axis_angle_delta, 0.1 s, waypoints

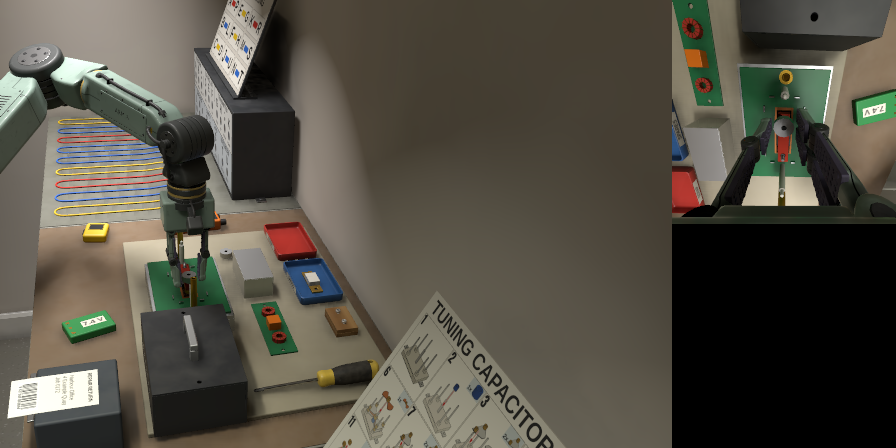R 609 6 97, 0 0 -100, -100 -3 0, 31. Base. Camera 473 -1078 750, 31 84 -45, 95 -31 7

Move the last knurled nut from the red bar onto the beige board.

position: 0.0 -0.1 -0.1; rotation: 0.00 0.01 -1.00 40.3
base: 0.0 0.0 0.0
